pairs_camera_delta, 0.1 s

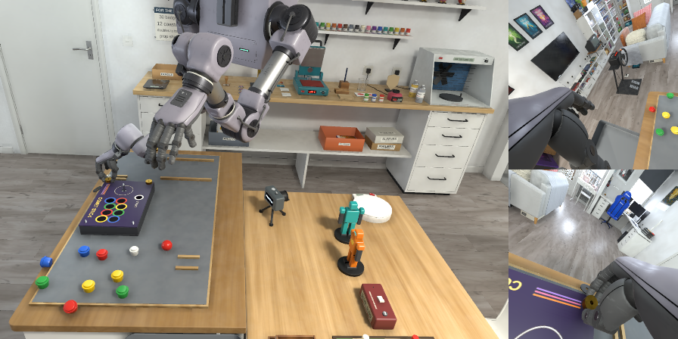R -572 37 1447, -6 88 47, -97 -17 18, 18, tips 15 30 124, 22 63 125, 5 62 124, -12 43 56, -28 40 50. L -175 -40 792, -7 87 48, 58 -36 73, 96, tips 15 12 123, 26 -105 124, 5 -106 125, -16 -106 122, -40 -102 103. Base. Camera 1723, 7 -87 -48

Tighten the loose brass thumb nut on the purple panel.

R: position x=-1 y=-1 z=-1 rotation rx=-1.1 ry=+22.7 rz=+12.8 grip=-15 thumb thumb_x=+3 thumb_y=+16 thumb_z=-5 index index_x=-1 index_y=-9 index_z=-3 middle middle_x=+0 middle_y=-4 middle_z=-1 ring ring_x=+0 ring_y=-1 ring_z=+1 little little_x=+0 little_y=-1 little_z=+1 | L: position x=+0 y=+0 z=+0 | base forward=+0 left=+0 turn_left=+0.0
